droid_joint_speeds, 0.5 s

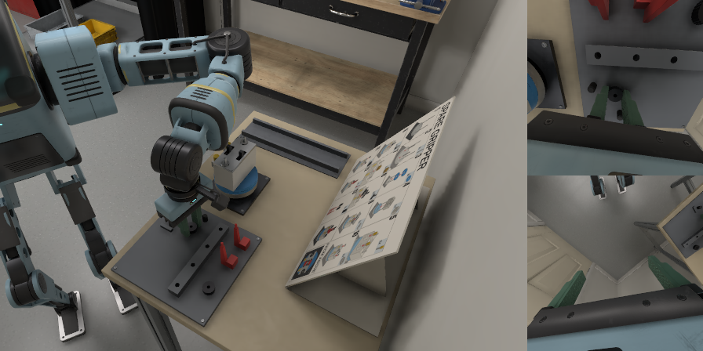R joints 159 18 -86 86 -54 107 -105, 429 -54 1186, 0 0 -100, 0 100 0, 110. L joints -41 107 69 122 -87 84 71, 423 354 875, 0 0 -100, 38 -92 0, 24. Torso joints 354. Base. Camera 904 254 1554, -59 34 -74, 47 88 3

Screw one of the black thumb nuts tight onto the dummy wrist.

[0.00, 0.00, 0.00, 0.00, 0.00, 0.00, 0.00, 0.00, 0.23, -0.02, 0.07, -0.01, 0.20, 0.22, 0.05, 0.88, 0.000, 0.000, 0.000, 0.000]
